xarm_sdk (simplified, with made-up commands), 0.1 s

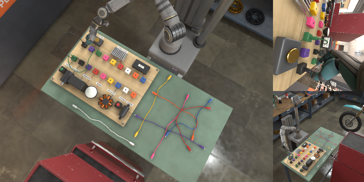R 345 -464 70, 37 -61 -70, 86 52 0, 17, tips 13 19 104, 13 60 105, 6 37 63. Base. Camera 685 124 1159, -20 -12 -97, -53 85 0
arm.set_servo_cartesian([345.0, -464.5, 70.4, 179.9, 45.8, 121.0])
arm.set_gripper_position(177)
arm.move_thumb(12.7, 18.9, 104.3)
arm.move_index(12.9, 59.7, 105.2)
arm.move_middle(5.7, 36.9, 62.5)
base.move(0.0, 0.0, 0.0)

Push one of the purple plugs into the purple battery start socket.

arm.set_servo_cartesian([339.1, -454.8, 81.3, 180.0, 45.7, 121.0])
arm.move_thumb(13.0, 18.9, 103.9)
arm.move_index(12.8, 59.2, 105.1)
arm.move_middle(5.7, 36.9, 62.7)
base.move(-0.1, -0.1, 0.0)
